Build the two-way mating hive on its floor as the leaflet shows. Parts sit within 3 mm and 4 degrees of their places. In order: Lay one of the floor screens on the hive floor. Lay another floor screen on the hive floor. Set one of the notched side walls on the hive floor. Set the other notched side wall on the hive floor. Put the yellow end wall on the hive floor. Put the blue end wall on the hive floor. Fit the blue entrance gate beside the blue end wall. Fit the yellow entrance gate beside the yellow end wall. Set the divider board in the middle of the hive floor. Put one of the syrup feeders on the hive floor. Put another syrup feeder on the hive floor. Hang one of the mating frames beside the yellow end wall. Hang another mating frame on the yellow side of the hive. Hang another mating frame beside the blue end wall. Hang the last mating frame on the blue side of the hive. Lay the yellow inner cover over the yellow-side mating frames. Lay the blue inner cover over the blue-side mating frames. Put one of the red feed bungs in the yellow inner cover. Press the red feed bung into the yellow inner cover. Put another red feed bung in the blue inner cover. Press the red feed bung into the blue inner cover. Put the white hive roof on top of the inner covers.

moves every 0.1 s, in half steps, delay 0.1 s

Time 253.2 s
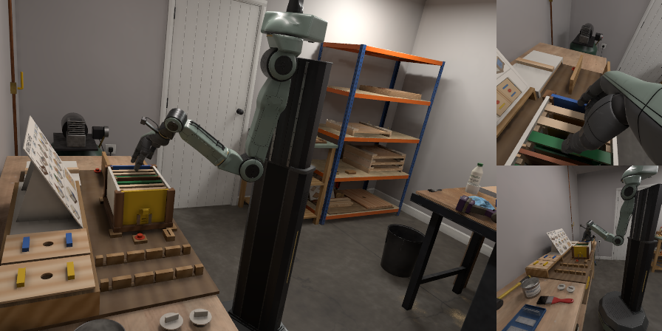C517 R406619591462591482462503592072t519505651i524611653m506581640r487548579e518607591

Rm502530503
Rm502513500
hold
R499496498t500506501i500498501m500497500
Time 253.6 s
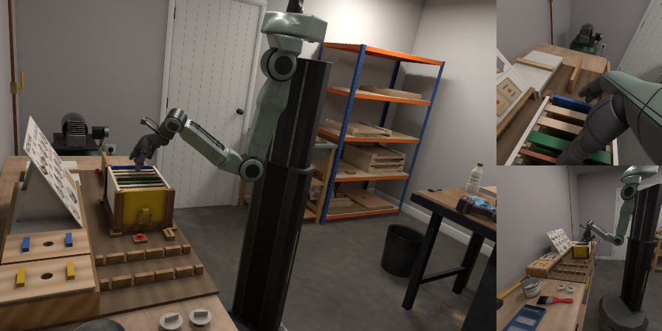C517 R406619591462591482462503592115t519487647i531625649m508625650r487548579e518607591

R501486487499496498500t500510501i500494501m500492500
R503474472501490498500t500512501i500491501m500489500
R502472448503480495500t500511500i500490500m500489500
R502476423502472493500t500510500i500490500m500489500
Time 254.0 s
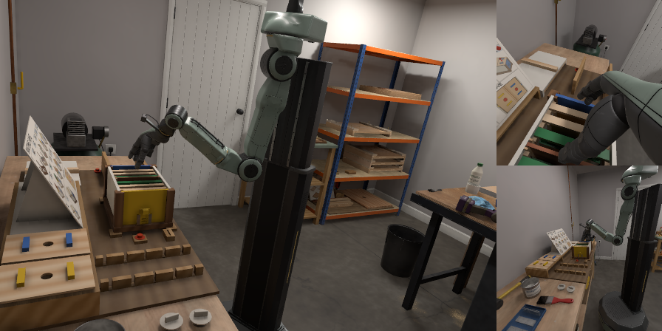C517 R407615586465591480457503590098t519499649i530617650m508615650r487548579e516607590

R501482406504468493500t500510500i500490500m500489500
R500488401505466495500t500511500i500490500m500489500
R499494397505466495500t500511500i500490500m500489500
R499498397504466493500t500510500i500490500m500489500
